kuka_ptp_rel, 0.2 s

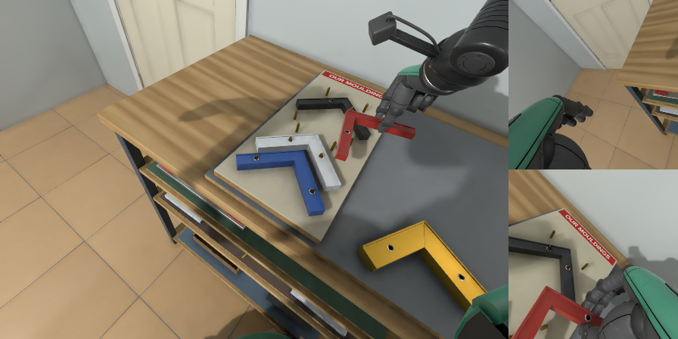R joints 129 95 -105 133 59 -89 78, 454 -385 896, 1 2 -100, 76 -65 -1, 13, tips 15 32 124, 25 59 126, 7 60 125, -11 43 56, -22 42 51. L joints 77 66 -23 136 77 -109 54, 425 233 1020, 0 0 -100, -100 0 0, 96, tips 15 12 123, 21 -106 124, 4 -106 125, -12 -107 122, -28 -104 102. Torso joints 143. Base. Head -17 37. Camera 193 -26 1172, 58 -23 -78, -28 -96 8

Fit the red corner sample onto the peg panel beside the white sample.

R: PTP_REL {A1 -1.76, A2 -9.04, A3 0.57, A4 -1.03, A5 1.65, A6 -10.48, A7 19.87}
R: GRIP(0.4)
